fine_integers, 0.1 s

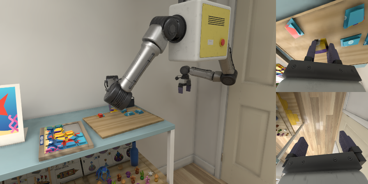R 338 -356 940, 0 0 -100, 0 -100 0, 94. L 397 303 925, 0 0 -100, -53 -85 0, 34. Base. Camera -565 893 1287, 75 -62 -23, -64 -77 -2
33813,-35595,94008,-31406,8,7,9400,39723,30318,92459,30206,-8606,-22,3403,0,0,0

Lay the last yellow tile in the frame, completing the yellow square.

33819,-35581,94009,-31414,7,10,9400,39199,36578,92459,30160,-8734,-28,3016,4,2,2
